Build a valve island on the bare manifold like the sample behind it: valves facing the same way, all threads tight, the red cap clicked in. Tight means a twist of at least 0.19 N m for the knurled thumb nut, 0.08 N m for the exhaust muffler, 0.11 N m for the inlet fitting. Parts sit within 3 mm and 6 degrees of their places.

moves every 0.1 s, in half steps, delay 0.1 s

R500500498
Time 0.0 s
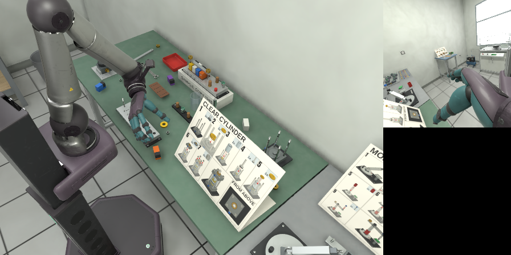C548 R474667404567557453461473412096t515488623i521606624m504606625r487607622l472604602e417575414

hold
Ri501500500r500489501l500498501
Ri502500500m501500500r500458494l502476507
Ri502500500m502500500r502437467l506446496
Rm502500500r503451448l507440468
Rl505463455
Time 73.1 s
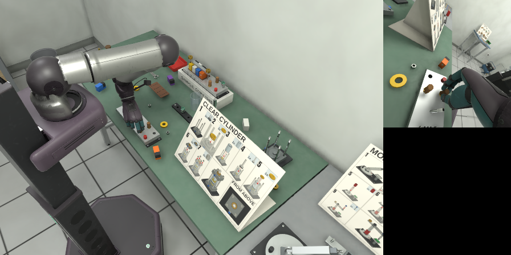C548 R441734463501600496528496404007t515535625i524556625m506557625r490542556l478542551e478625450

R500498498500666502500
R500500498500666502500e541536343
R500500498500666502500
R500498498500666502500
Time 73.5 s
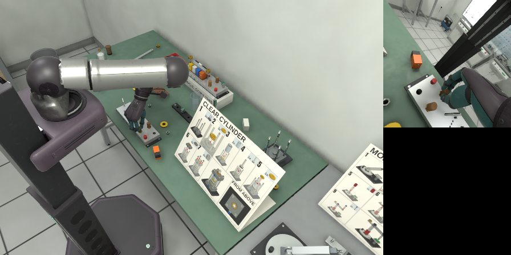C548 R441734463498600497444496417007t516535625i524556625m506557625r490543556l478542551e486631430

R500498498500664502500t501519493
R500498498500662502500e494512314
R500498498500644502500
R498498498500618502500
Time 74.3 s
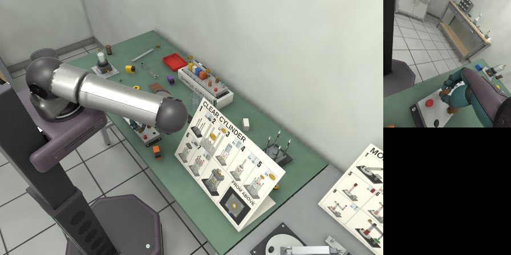C548 R441734462495600502405495532007t515535625i524556625m506557625r490543556l478542551e486634386

hold
hold
R498498500500498498500t501514496i499494498m500493497
R498498500500492498500t500505499i500498499m500498499
R498498500500476498500t500499500i500501500m500501500
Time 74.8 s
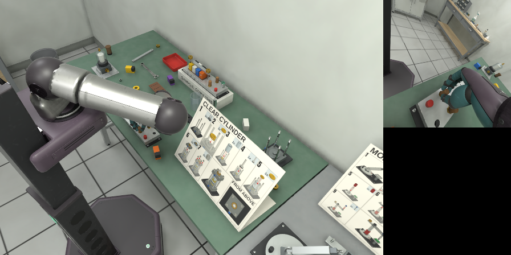C548 R441734462496600502406495533007t515535625i524556625m506557625r490543556l478542551e486634386

R498500500500452500500t500497500i500503500m500503500
R498500500500414500500t500495500i500505500m500505500e513510585
R498500502500380500500t499493499i500509500m500509500r500500503l500499504
R498500502500354500500i500507500m500506500r500499504l500499503
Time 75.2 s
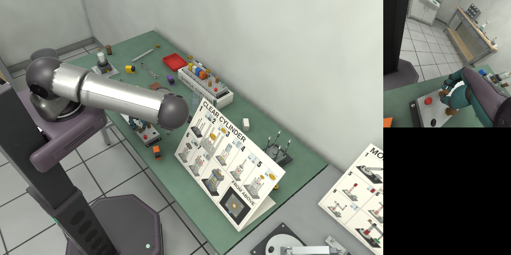C548 R441734462496600501400496505016t515530625i524561625m506562625r490543556l478541551e488634397

R498498502500342500500t500498500r500498507l501498505
R498498502498336500500r500499504l500500503
R498496502498334500500t500501500r500500504l500500503e475478676
R498498500498334498500r500500502l500500502
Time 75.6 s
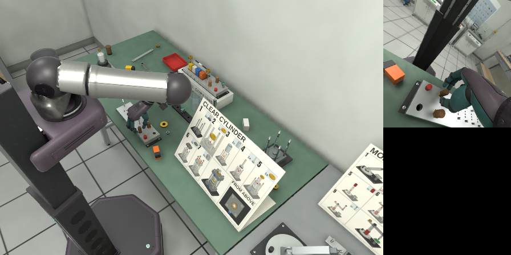C548 R441734463496600499421496438025t515527625i524567625m506567625r490541562l478540556e488633417

R498498500498334498500r500500502
R498498500500334498500r500500502l501500501e451464638
R498498500500334498500l501500501
R500496500500334498500r500499501
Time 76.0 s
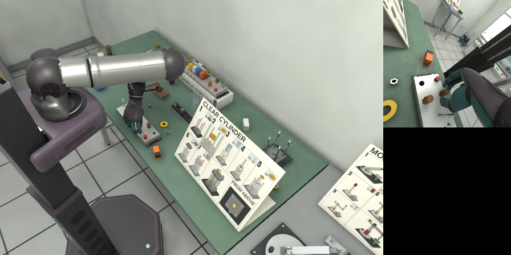C548 R441734463499600496508496400024t515527624i524567625m506567625r490541565l478540558e480627445

R498498498500334498500l500499501e439462603
R498498498500334498500
R498498498500334498500e442460581
R498496496500334498500
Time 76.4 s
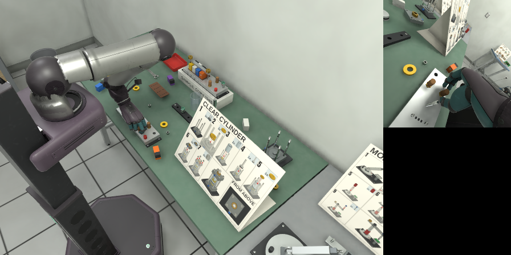C548 R441735463503600498582496443024t515527624i524567625m506567625r490540566l478539559e471621460

R498496496500334498500e446462562
R495496494500336500500
R495498494500336500500
R495498494500336500500
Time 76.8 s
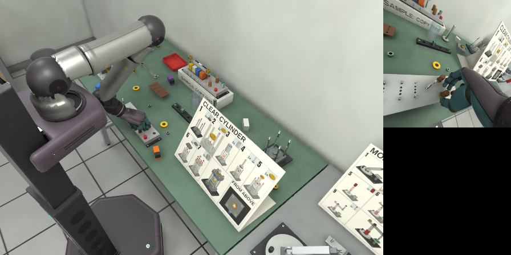C548 R441735463505600501598495517024t515527624i524567625m506567625r490540566l478539559e465616468

R495498492498334500500
R495496492498334500500
R497498494500338500500
R501498490498360500500
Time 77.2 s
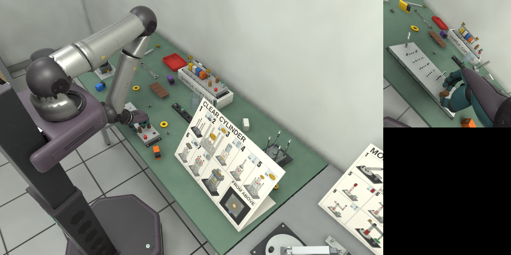C548 R441734464503600504550495586023t515527624i524567625m506564625r490540566l478539559e458612474

R502498486498388500500
R503498488498428500500
hold
hold
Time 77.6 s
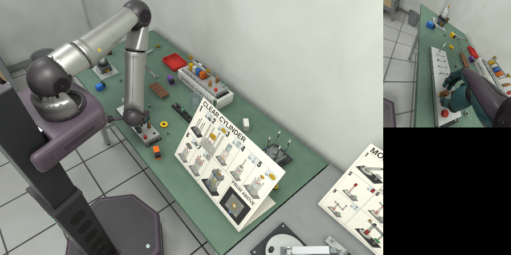C548 R441734463500600505487496599024t515527624i524567625m506567625r490540566l478539559e454609477

hold
hold
hold
R498498500500502500500t500505500i500495500m501495500
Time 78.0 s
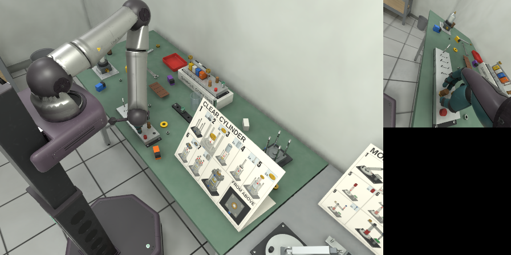C548 R441734462500600504480496598024t515527624i524567625m506566625r490540566l478539559e453608477

R498498500500504500500
R498498500500506500500t500505500i500495500m500495500
Rt500504500i500495500m500495500
Rt500504500i500495500m500495500
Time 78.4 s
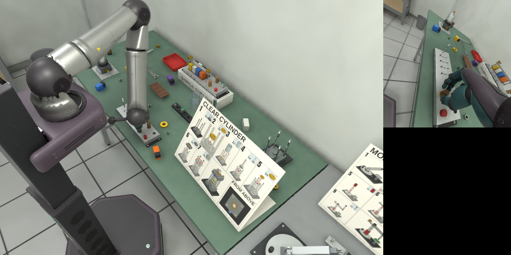C548 R441734462500600504482496598013t515532625i524560625m506560625r490540566l478539559e453608477

R500498498500506500500t500499500i500495500m500495500
R500500498500520500500i499495500m500500499
R500500498500544500500i499494500
R498500498500582500500t500505499i499498499m499496499
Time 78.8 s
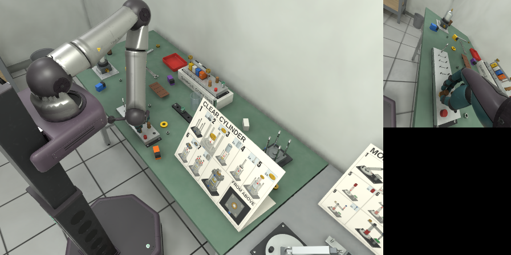C548 R441734463500600504491496600011t515531625i524555626m507559625r490540566l478539559e454608476

R498500498500618500500t501511497i499497498m499493498r500500498l501501499
R500500498500642500500r500500497l501501497
R500500496500654500500t502512497i499497499r500500497
R500498496500658500500t502514496m500495498r500500497l500500498
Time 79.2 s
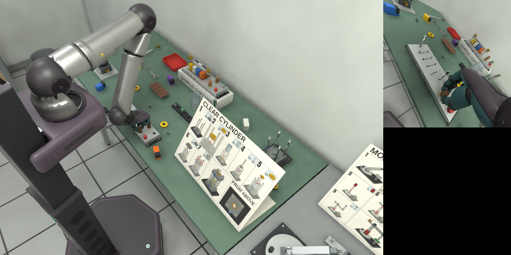C548 R441734463502600504555496583008t514532624i523554625m506556625r490540563l479540557e460611472

R498498496498660498500t502515495i499496498m500494497r500500497l500500498
R498498496498662500500t502517495i499495498m500493497r500500497l500500498
R496500496498662500500t502518494i499494497m500492496r500500497l501501498e544534457
R496498498500662500500t503519494r500501497l500501498
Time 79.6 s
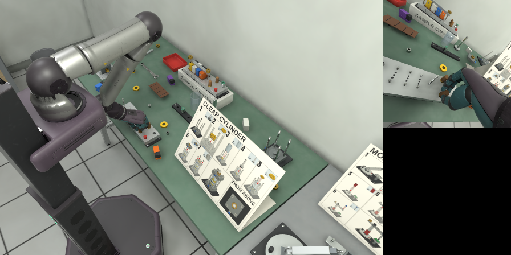C548 R441734463504600501597495524007t514533624i523554625m506556625r490540560l479540555e464615469

R496498498500662500500m499491496l500501498e555542436
R496498498500662502500r500501498l500500498
R498498500500662502500
R498498500500662502500t502517494r499501499l500501499e556544409
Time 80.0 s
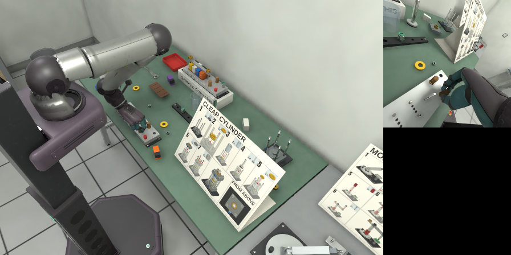C548 R441734463504600498574496433007t515534624i524555625m506557625r490541557l479541552e474622457

R498498500500662502500
R498498500500662502500
R500498498500660502500i498492497m499490495r500501499
R500498498500660502500e546536366
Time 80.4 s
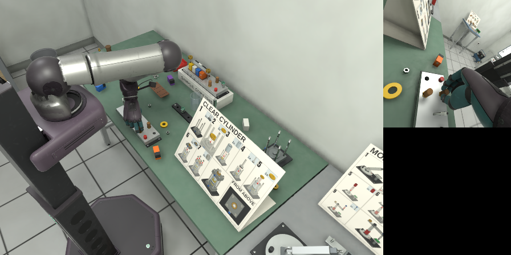C548 R441734463500600496497496400006t515535624i524556625m506557625r490542556l478542551e482628441

R500500498500660502500
R500498498500660502500t500513496i498493498m500492496r500501499
R500498498500660502500t500511496i498494498m501493497e521530327
R500498498500660502500
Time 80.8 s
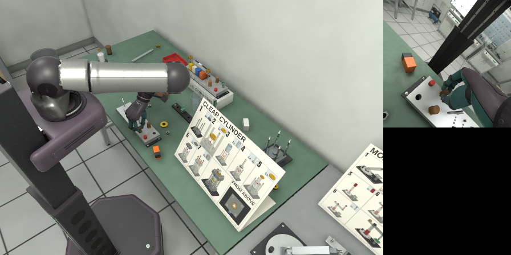C548 R441734463497600497430496429006t515534624i524555625m505556625r490543556l478542551e487632425

R500498500502658502500i499495498
R500498500502640502500
R500498500500616502500
R500498500500576502500t500513496
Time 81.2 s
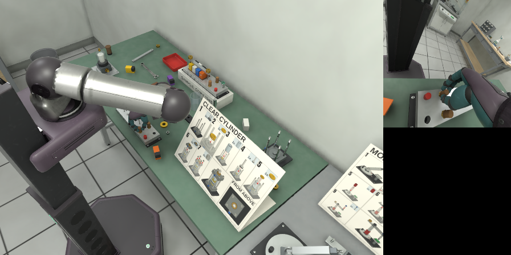C548 R441734462496600501400496509007t515534624i524555625m507557625r490543556l478542551e487635393

R500498500500542500500t500512497
hold
hold
Rt500514495m499492496
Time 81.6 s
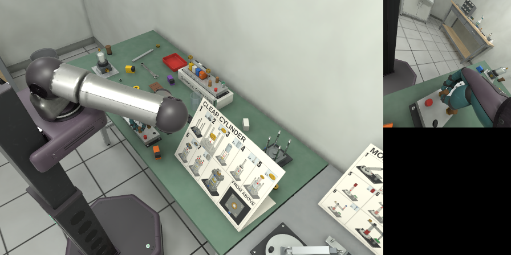C548 R441734462496600501404496527007t515534624i524555625m507557625r490543556l478542551e486634387

Rt500515495i498494498m499491495
Rt500512496i499495498m499493496
R500498500500496500500t500504499i500498499m500497499
R498498500500492500500t500498500i500501500m501501500
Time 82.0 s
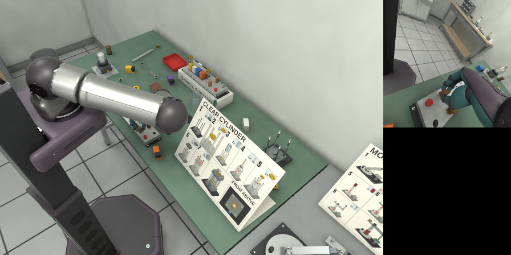C548 R441734462496600501404496527007t515534624i525556625m506557625r490543556l478542551e486634387

R498498500500476500500t500496500i500503500m501503500
R498500500500454500500t500495500i500505500m500505500
R498500500500418500500t500493500i500509500m500509500r500498504l501498503
R498500500500384500500t500496500i499508500l500499502
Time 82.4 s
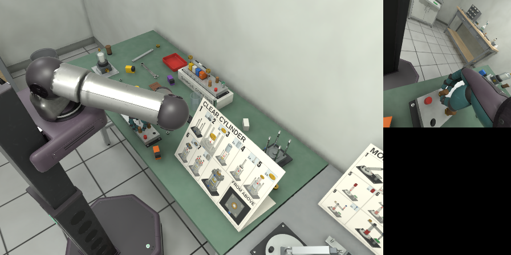C548 R441734463496600501401496513016t515530624i525560625m507561625r490543556l478542551e487634390

R498500500500360500500t500499500i499504500m500504500r500498507l500498505e507498658
R498498502500348500500
R498498502500344500500m500499500r500500504
R498498502500342498500r500500502l501500502
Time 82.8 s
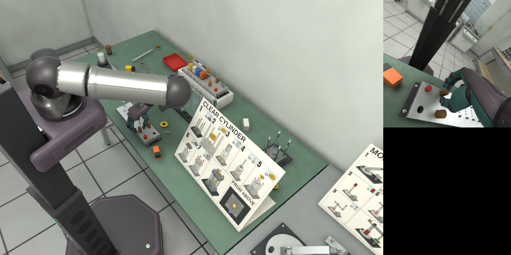C548 R441734463496600498423496437024t515527624i524566625m507567625r490540563l478539557e488633417

R496498500498342498500r500500502e465476659
R496498500498342498500r500500502l500500502
R498498498498342498500l500500502
R498498500500342498500
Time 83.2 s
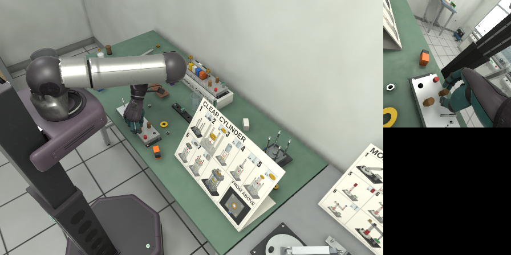C548 R441734463499600496495496400024t515527624i524566625m507566625r490540566l478539559e482629440

R498498498500342498500e447464608
R498498498500342498500
R498498498500342498500
R498496498500344498500
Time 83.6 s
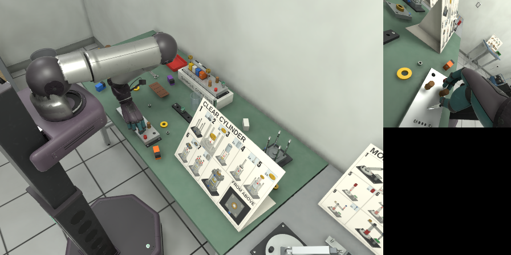C548 R441735463502600497564496423024t515527624i524566625m507566625r490540566l479539560e476625453

R496496496500344498500e448462572
R496496496500344500500
R495498494500344500500
R497498494500344500500e455466547
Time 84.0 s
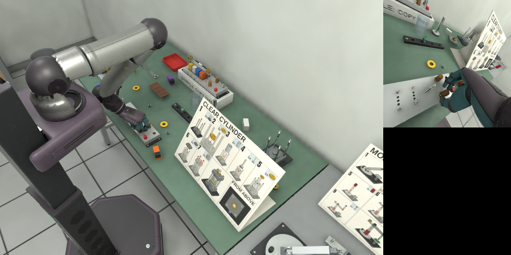C548 R441734463504600500600496496024t515527624i524566625m507566625r490540566l479539560e468618465

R495498494500344500500
R497498494500344500500
R497498492500344500500
R497498492500346500500m500502500
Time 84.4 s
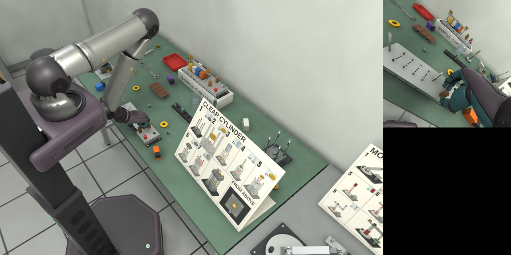C548 R441734463503600504562495578022t515527624i524566625m506564625r490540566l479539560e459612473

R499498492498366500500
R499498490498392500500
R501498490498430500500
hold
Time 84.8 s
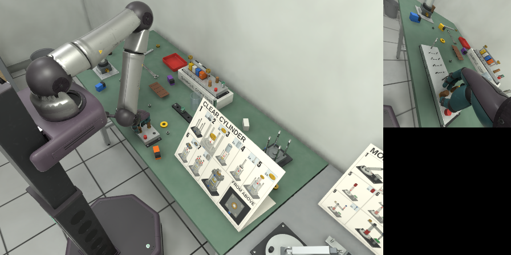C548 R441734463501600504508496600024t515527624i524566625m507567625r490540566l479539560e456610475

hold
hold
hold
hold
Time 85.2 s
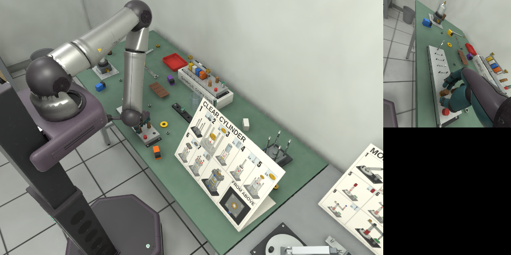C548 R441734462501600504497496600024t515527624i524566625m507567625r490540566l479539560e455609476

R500500500500502502500t500505500i500496500m500495500
R500500500500504502500
R500498500502506500500t500505500i500496500m500495500
R500498498t499505500i500496500m500495500
Ri500496500m500495500
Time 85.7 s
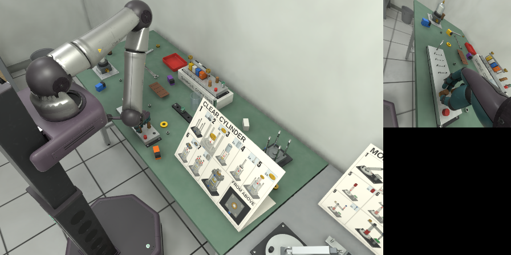C548 R441734463501600504499496600013t515532625i524561625m507560625r490540566l479539560e455609476

R500500498500506500500t500499500i500495500m500495500
R500500498500522500500i500495500m499500500
R500500498500544500500i500495500m500500499
R498500498500580500500t500507498i499499499m500497498
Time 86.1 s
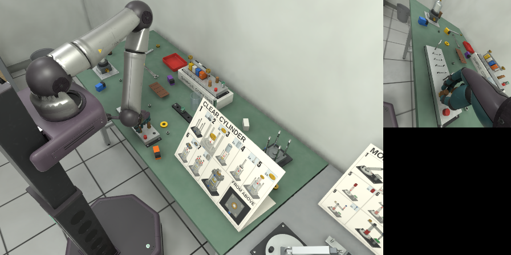C548 R441734463501600504509495600011t515531625i524556626m506559625r490540566l479539560e456609475

R498500498500614500500t501514496i499496498m500493498r500500498l500500498
R498500498500638500500t502517495i498494497m499492497r500500497l501500497
R500498498500650500500t503519494i499493497m499492496r500500497
R498498498500654500500t503521493m499491496r500500497l501501497
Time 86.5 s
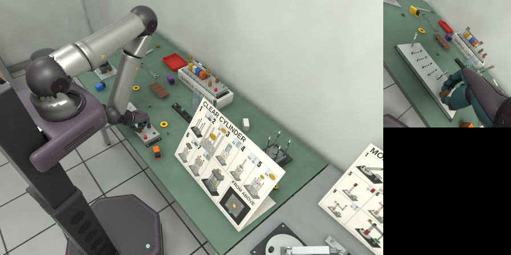C548 R441734463503600504559495580007t514533624i523555625m506557625r490540564l479539557e459612473

R498498498500654500500t503523492i498492497m500490496r500500497
R498498498498656500500t504525490i498492497m500489495r500500497l500500498
R498498498498656500500r500500497l500500498e547534451
R498498498498656500500i498491496l500500498
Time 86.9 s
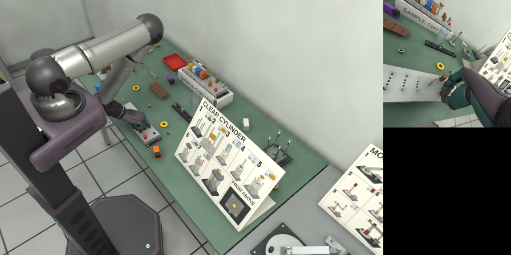C548 R441734463505600500600495501006t515534624i524555625m506557625r490540560l479540554e466617466

R498498498500656500500r500501497l500501498
R498498500500656502500e556542423
R498498500500656502500
R500498500500656502500t503523491m499488494r499501499l500501499
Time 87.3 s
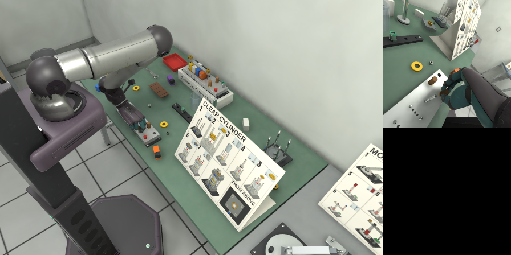C548 R441734463504600497575495434006t515535624i524555625m506557625r490541557l479541552e472622459

R500498500500656502500
R500498498500656502500e550542388
R500498498500656502500r500501499l500500499
R500498498500656500500
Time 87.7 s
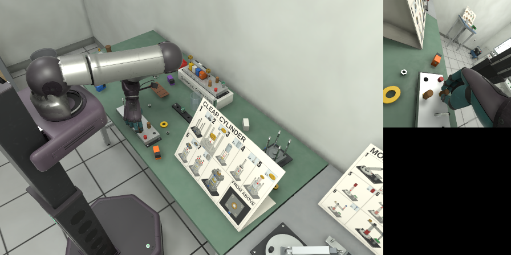C548 R441734463499600496491496401006t515535624i524555625m506557625r490542556l478542551e483629440

R500498498500656500500
R500498498500654500500e529528342
R500498498502652500500t502520492i498492497m499489494r500501500
R500498498502640502500t501516494i498494498m499491495
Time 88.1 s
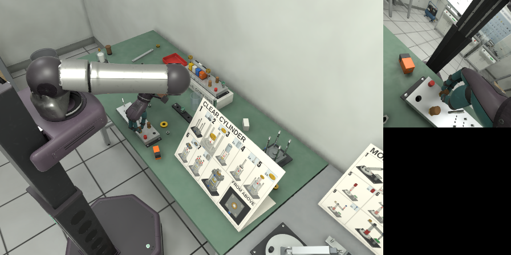C548 R441734463497600497427496432006t515535624i524555625m506557625r490543556l478542551e487632423

R500498500502624502500t503519494i498493498m499489495
R498498500500608502500t505521492i498493497m499488494
R498498502500594500500t508523491i498492497m500486493
R498498502500580500500t509523491m500486493
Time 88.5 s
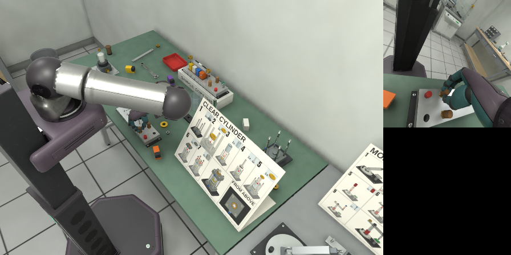C548 R441735462496600500400496497005t510535624i523554624m506558625r490543556l478542551e488635396

R498498502502564500500e486502425
R498498502502542500500t510523491m498485492
R500498502502524500500
Rt512523491i498494497m498484492
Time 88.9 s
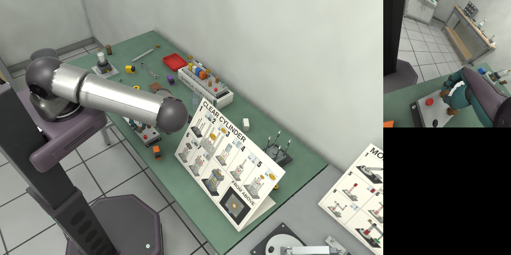C548 R441735462495600501403495525005t509535624i523553624m507558625r490543556l478542551e486635387

hold
hold
Rt514523491
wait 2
R498496504t507511497i499497499m501493497
Rt499500500i500499500m500499500
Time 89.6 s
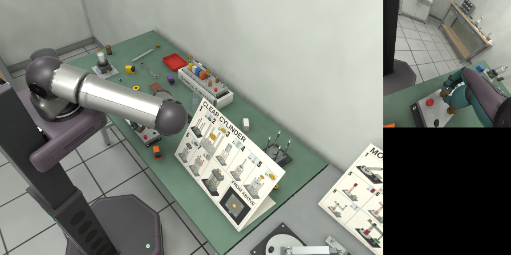C548 R441735462495600501404495527004t510536623i524554624m504557625r490543556l478542551e486635386

R498494504t500498500i500502500m500502500
R498492502t500496500i500504500m499504500
R498484502t502491500i500511500m500511500r500499502l500499501
R500472500500496498500t504483500i501519500m501515500r500500504l501497503
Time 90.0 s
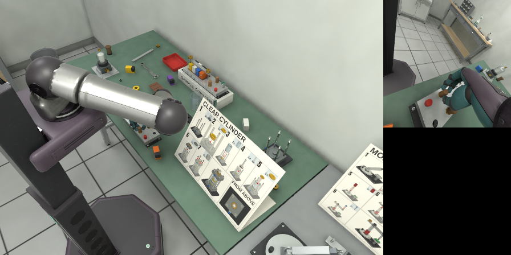C548 R441734463495600502404495528012t510532624i524558625m504561625r490543556l478542551e486635386

R504446502500490498500t504487500i499518500m502512500r500499504l501498505
R509426505500480498500t503493500i499509500r500497504
R522426518502456498500i499501501m501502500r500497504
R537440528502430498500r500499505l500501503
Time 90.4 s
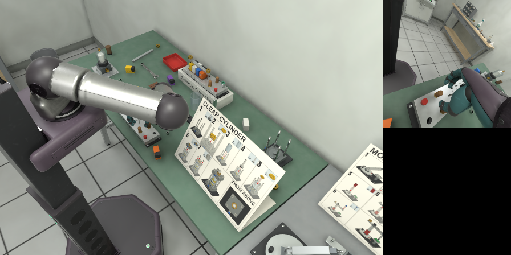C548 R442726463496600502402496522042t514518624i524576625m506575626r490541561l478539555e487630387

R553464543502404498500t501501500i500499500
R564482551502386496500r500500502l500500502
R571492557502376496500r500500501e504496663
R573496556500370496500l500500501e492496664
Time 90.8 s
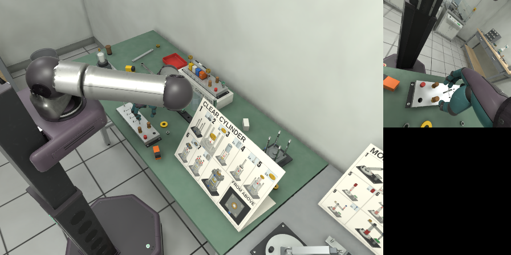C548 R452720470497600502407498465041t515519624i524575625m506575626r490540566l478540558e489626407

R573496558500368496500l501500501
R573496556498368496500
R575498558497368494500
R575500558497366494500
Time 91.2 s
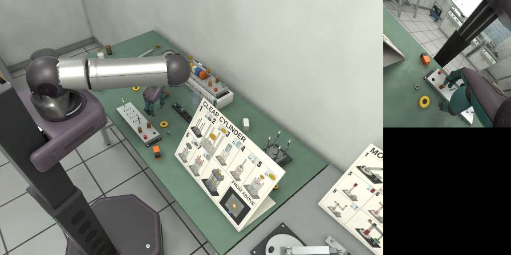C548 R463720479498600500451500413041t515519624i524575625m506575626r490540566l479540559e486624430

R575498558497366494500l500499500
R575498558498366496500
R577498556496366496500
R577502556496368496500e477466547
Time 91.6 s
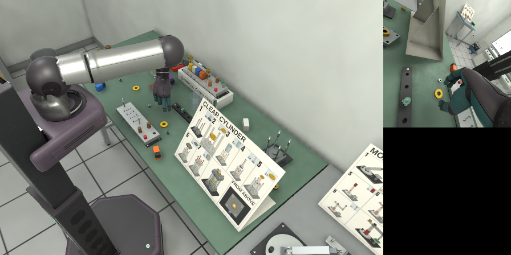C548 R475720488500600499520499402041t515519624i524575625m506575626r490540566l479539559e481619445

R574516552496372496500e483476532
R568532549496382496500e488488521
R552550539496404496500e490508519
R539562528498430496500e494524517
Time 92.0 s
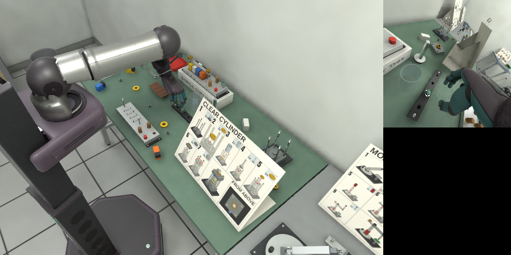C548 R486724496502600497574497433041t515519624i524575625m506575626r490540566l479539559e479616449

R524558516500458498500
R513546507
R504526502
hold
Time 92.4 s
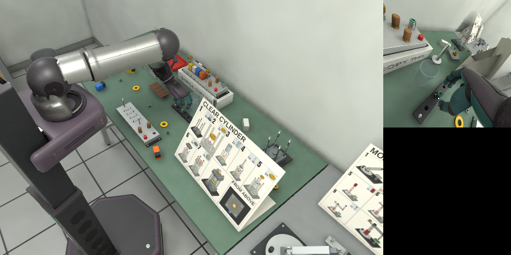C548 R489731499503600497585496447041t515519624i524575625m506575626r490540566l479539559e478620450

hold
hold
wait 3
R500506498500498500500t500504500i500495500m501495499
R500514496m501495499
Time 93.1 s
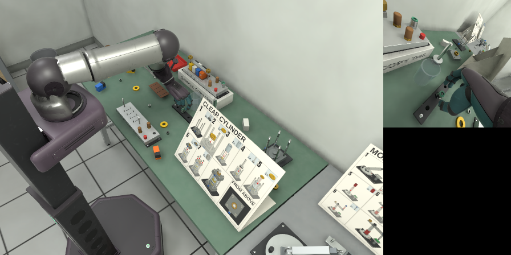C548 R489732499503600498585496447041t515519624i524575625m506575626r490540566l479539559e478621451

R500526496500498498500t500504500i500495500m500495500
R500532496t500503500i500495500m500496500
R500530498t500503500i500495500m500496500
R500524498t500503500i500495500m500495500
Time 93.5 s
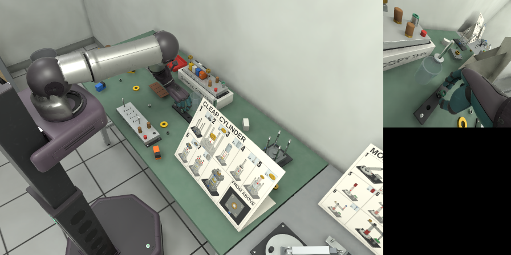C548 R489736498504600497585495448029t515524624i524567625m506568625r490540566l479539559e477624452

R500516498t500503500i500495500m500496500
Rt500503500i500495500m500496500
R500502498t500503500i500495500m500496500
Rt500498500i500495500m500496500
